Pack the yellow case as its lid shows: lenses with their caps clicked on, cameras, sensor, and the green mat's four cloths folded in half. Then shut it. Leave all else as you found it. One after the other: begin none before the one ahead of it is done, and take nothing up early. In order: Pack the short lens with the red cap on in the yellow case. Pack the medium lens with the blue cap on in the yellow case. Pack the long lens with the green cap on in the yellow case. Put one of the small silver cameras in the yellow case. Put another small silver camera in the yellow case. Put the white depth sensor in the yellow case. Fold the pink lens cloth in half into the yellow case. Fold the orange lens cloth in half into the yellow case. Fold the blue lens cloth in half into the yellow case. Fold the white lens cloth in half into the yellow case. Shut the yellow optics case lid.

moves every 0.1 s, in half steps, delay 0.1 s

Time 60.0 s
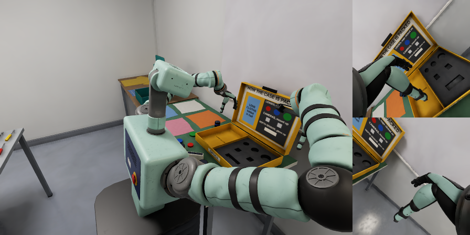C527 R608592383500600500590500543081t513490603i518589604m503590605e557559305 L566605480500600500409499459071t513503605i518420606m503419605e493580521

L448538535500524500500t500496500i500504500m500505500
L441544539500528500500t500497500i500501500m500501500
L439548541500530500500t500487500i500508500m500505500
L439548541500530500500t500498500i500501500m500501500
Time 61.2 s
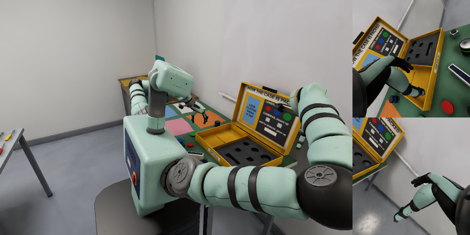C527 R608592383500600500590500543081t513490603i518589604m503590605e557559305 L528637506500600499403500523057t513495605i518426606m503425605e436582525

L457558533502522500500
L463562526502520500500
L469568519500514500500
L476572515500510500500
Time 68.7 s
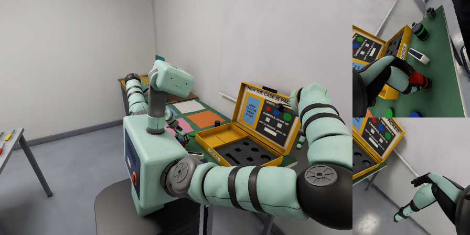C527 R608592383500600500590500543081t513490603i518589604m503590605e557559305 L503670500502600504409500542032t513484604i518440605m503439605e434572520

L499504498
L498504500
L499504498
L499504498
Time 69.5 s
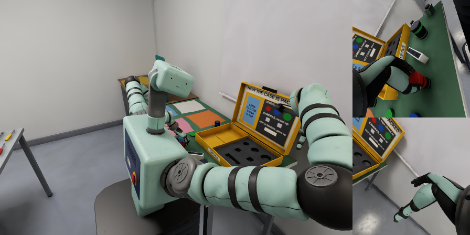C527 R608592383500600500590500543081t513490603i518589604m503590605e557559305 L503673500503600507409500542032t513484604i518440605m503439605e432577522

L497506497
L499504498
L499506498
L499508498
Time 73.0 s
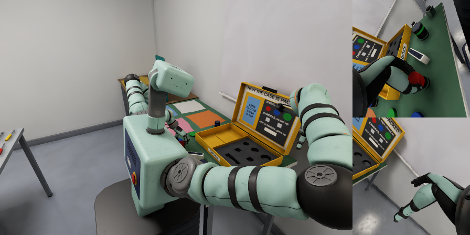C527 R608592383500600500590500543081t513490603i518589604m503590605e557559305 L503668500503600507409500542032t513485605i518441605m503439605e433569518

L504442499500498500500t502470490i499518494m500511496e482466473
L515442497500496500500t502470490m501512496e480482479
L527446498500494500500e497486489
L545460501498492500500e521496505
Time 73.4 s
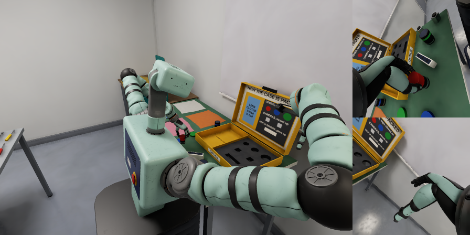C527 R608592383500600500590500543081t513490603i518589604m503590605e557559305 L505657500503600507409500541031t513484604i518441605m503439605e430563514

L562476501498490501500e537516524
L567490496498490501500e526564545
L564494497500488500500e496642567
L561494504500486498500e492696568
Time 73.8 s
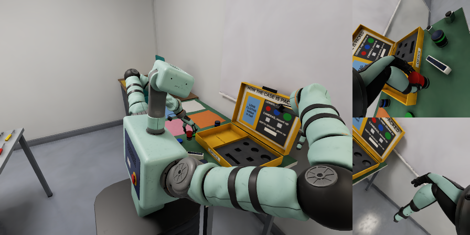C527 R608592383500600500590500543081t513490603i518589604m503590605e557559305 L519652499500600506406498534031t513484605i518441605m503439605e434577523

Re501498502 L566496506501484496500e531684549
L581498499500484498500
L592498496502486500500
L592498494502486500500
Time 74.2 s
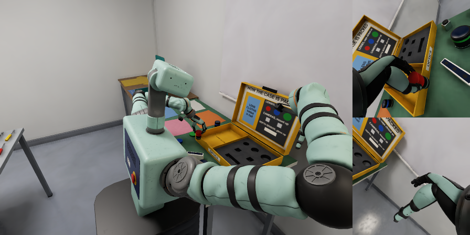C527 R607592384500600500590500543081t513490603i518589604m503590605e557559305 L535652501500600506402499522031t513484605i518441605m503439605e447609531

L590496495502484500500
L587496497502484500500
L585498498500484500500
L585498498500484498500
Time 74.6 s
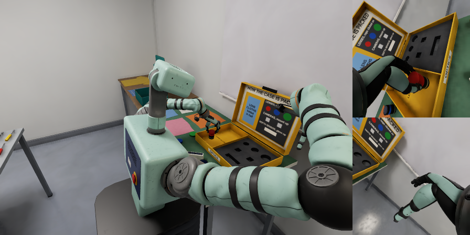C527 R608592383500600500590500543081t513490603i518589604m503590605e557559305 L552652501498600506401497511031t513484605i518441605m504439605e463616530

L587498499502484499500
L589498499502484500500
L589498499502486500500
L587498499502486499500
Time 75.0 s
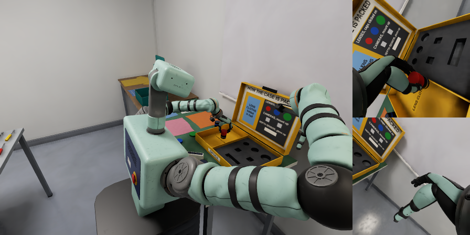C527 R608592383500600500590500543081t513490603i518589604m503590605e557559305 L574652501496600505400496497031t513484605i518441605m504439605e487620524

L587498499500484498500
L587498499500484498500
L582500500502486499500
L576506500502486499500
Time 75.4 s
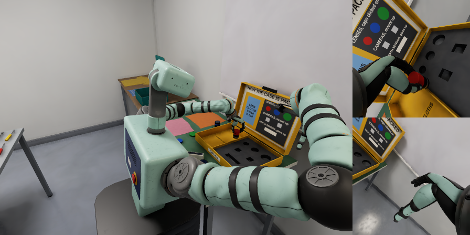C527 R608592383500600500590500543081t513490603i518589604m503590605e557559305 L591652501495600504401495487031t513484605i518441605m504439605e500620517

L560518500502488499500
L543528500502492499500
L527532500
L512534501
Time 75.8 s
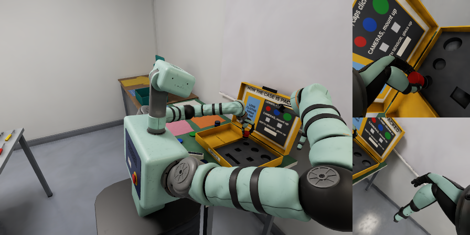C527 R608592383500600500590500543081t513490603i518589604m503590605e557559305 L605657501493600503403494478031t513484605i518441605m504439605e512620507

L503526503502500499500
L500516502
L498506500
L496500499500500498500
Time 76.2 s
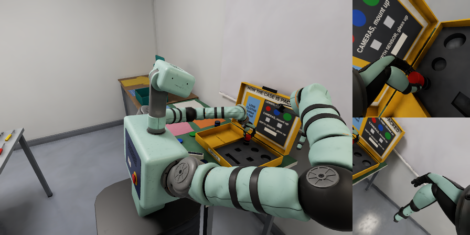C527 R608592383500600500590500543081t513490603i518589604m503590605e557559305 L607663501493600504403494477031t513484605i518441605m504439605e514622504

hold
hold
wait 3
L496496501
hold
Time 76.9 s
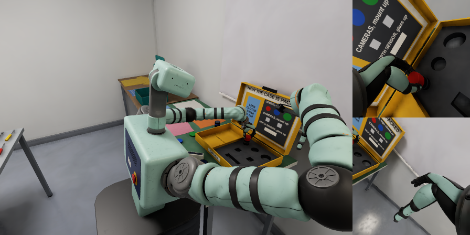C527 R608592383500600500590500543081t513490603i518589604m503590605e557559305 L607664501494600504403495477031t513484605i518441605m504439605e513623505

hold
L497498503501500494500
L497500505502500490500
L497504505
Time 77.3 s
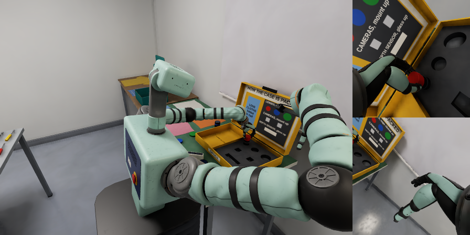C527 R608592383500600500590500543081t513490603i518589604m503590605e557559305 L607664501496600505403497477031t513484605i518441605m504439605e513623505

L498506501
hold
L496498499m500513495
hold
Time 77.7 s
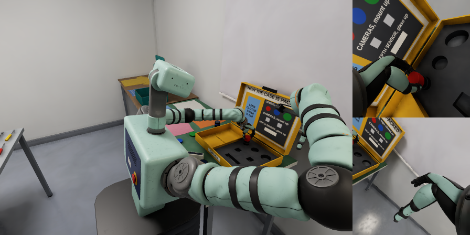C527 R608592383500600500590500543081t513490603i518589604m503590605e557559305 L607665502498600505403500477031t513484605i518441605m504439605e512624506

hold
L496498499502500499500
L496502499505500497500
L498506500
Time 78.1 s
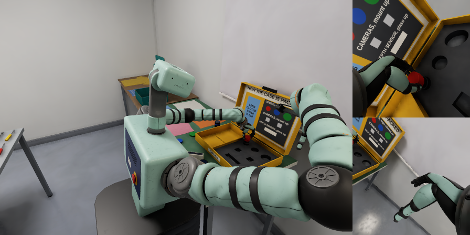C527 R608592383500600500590500543081t513490603i518589604m503590605e557559305 L607666502499600507403500477031t513484605i518441605m503439605e511625506

L498508500
L496508499
L496510499
L498512500t501471490
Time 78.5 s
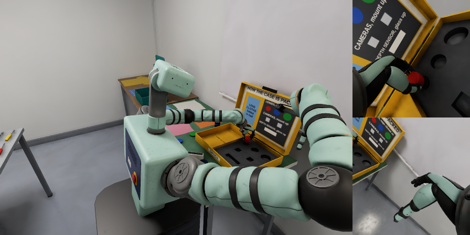C527 R608592383500600500590500543081t513490603i518589604m503590605e557559305 L607668502499600508403501477031t513484605i518441605m503439605e511626505

L498512500
L496510499
L496508501
L498508501
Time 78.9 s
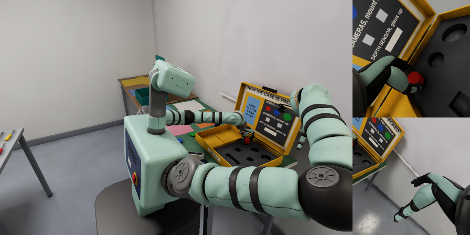C527 R608592383500600500590500543081t513490603i518589604m503590605e557559305 L607672502499600507403501477031t512484604i518441605m503439605e511628505

L498506500
hold
hold
hold
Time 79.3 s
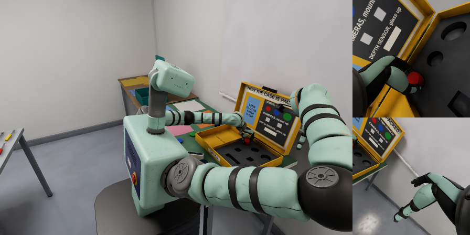C527 R608592383500600500590500543081t513490603i518589604m503590605e557559305 L607672502500600508403501477031t512484604i518442605m503439605e511628505

Lt501484497i500509498m501507498
L498498501t500499500i500500501m500500501
Lt500501500i500499500m500499500
Lt500501500i500499500m500499500
Lt500501500i500498500m500498500
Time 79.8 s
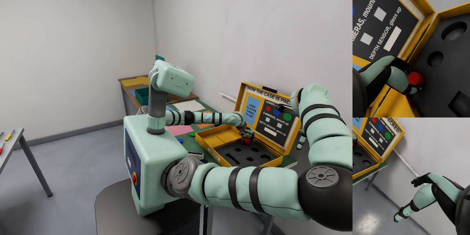C527 R608592383500600500590500543081t513490603i518589604m503590605e557559305 L607672502500600508403501477035t511486604i518440605m503438606e511628505

Lt500502500i500497500m500497500
Lt501507500i500491500m500492500
L496496499t501511500i500486500m500487500
Lt501511500i500486500m501487500
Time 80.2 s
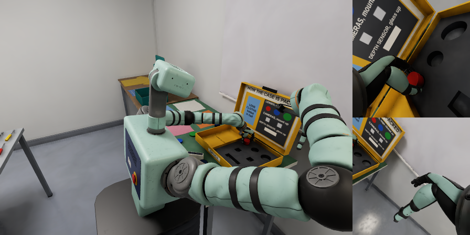C527 R608592383500600500590500543081t513490603i518589604m503590605e557559305 L607673502499600508403501477042t511489604i518436605m503434605e511628505

hold
hold
L498488501
L498476501
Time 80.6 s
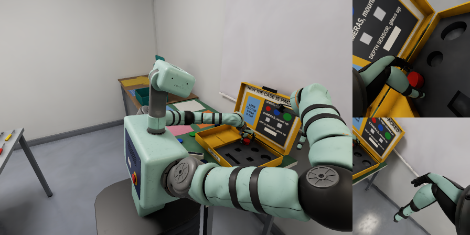C527 R608592383500600500590500543081t513490603i518589604m503590605e557559305 L607673502499600508403501477065t512500605i518422605m504422605e511628505

L496460499
L494444499
L485436503
L472434506
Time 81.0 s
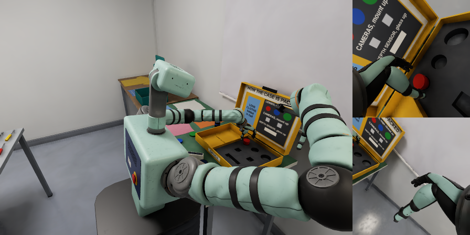C527 R608592383500600500590500543081t513490603i518589604m503590605e557559305 L607665502500600508403501477066t512501604i518422605m504421605e511625506

L457442508498502500500
L439456512
L422474518498504501500
L410488521
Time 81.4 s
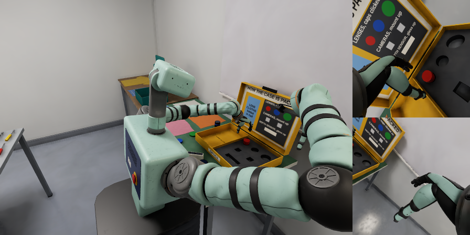C527 R608592383500600500590500543081t513490603i518589604m503590605e557559305 L598653503500600507402502478066t512500604i518422605m504421605e504621514

L404496522498504501500
L400500521495506503500
L400500523495506503500
L400498523498504501500
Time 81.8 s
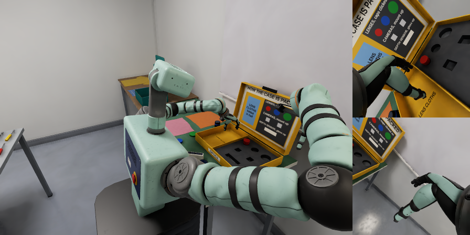C527 R608592383500600500590500543081t513490603i518589604m503590605e557559305 L576652509501600506402502482066t512500604i518422605m504421605e480621526

L400498521498504501500
L400500521497504503500
L400500521497506503500
L400498521
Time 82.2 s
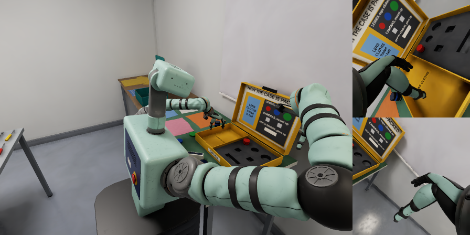C527 R608592383500600500590500543081t513490603i518589604m503590605e557559305 L557652513501600505401501485066t512500604i518422605m504421605e463616530

L400498523496504501500
L400498523496504501500
L398498522498504501500
L400500521498506501500
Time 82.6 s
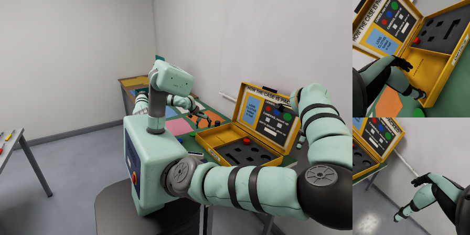C527 R608592383500600500590500543081t513490603i518589604m503590605e557559305 L533652519501600503401501488066t512500604i518422605m504421605e435592527

L401500517497508503500e494298424
L406496516e499362428
L409500525498500500500
L418516523498502500500
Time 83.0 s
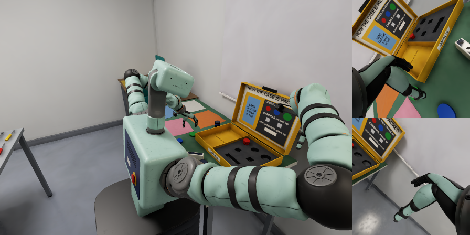C527 R608592383500600500590500543081t513490603i518589604m503590605e557559305 L515652522500600502400500493066t512501604i518422605m504421605e434563515

L434534517
L450550512
L469558509
L485560504
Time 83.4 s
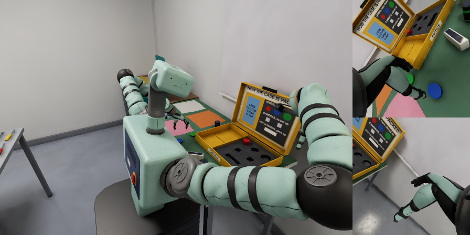C527 R607592383500600500590500543081t513490603i518589604m503590605e557559305 L500661526501600500400501494066t512501604i518422605m504421605e427566514

L493558502e540520530
L496552499500502500500e543520527
L497546497e534524523
L494534499e519524517
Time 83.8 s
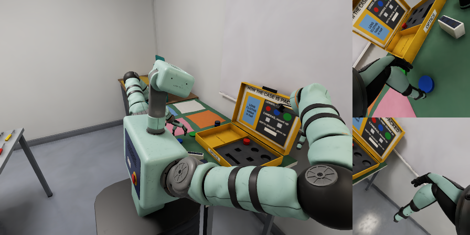C527 R608592383500600500590500543081t513490603i518589604m503590605e557559305 L499674526500600500400500495066t512501604i518422605m504421605e435571520

L496522499e510518511
L496508499e503510505
Le500504502
hold
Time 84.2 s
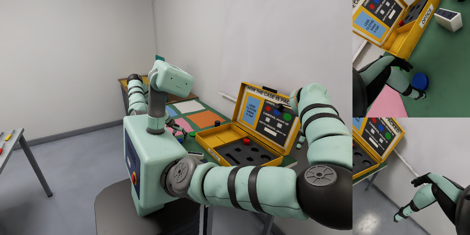C527 R608592383500600500590500543081t513490603i518589604m503590605e557559305 L499679526500600500400500495066t512501604i518422605m504421605e436574522

hold
L496502499
L498508500
L499514498
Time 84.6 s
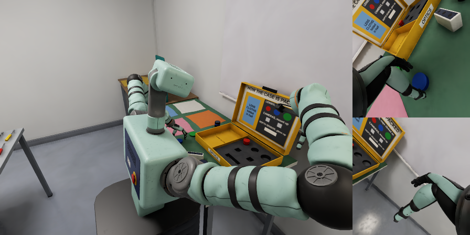C527 R608592383500600500590500543081t513490603i518589604m503590605e557559305 L499679526500600500400500495066t512501604i518422605m504421605e436574522

L499520498
L498516500
L496508499
L498502500
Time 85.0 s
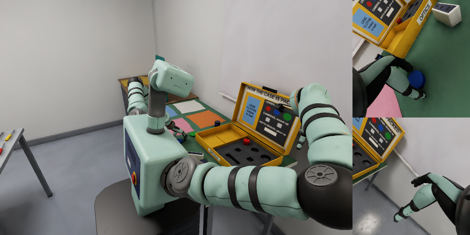C527 R608592383500600500590500543081t513490603i518589604m503590605e557559305 L499683526500600500400500495066t512501604i518422605m504421605e436578523

hold
hold
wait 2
L497496497
L497496495
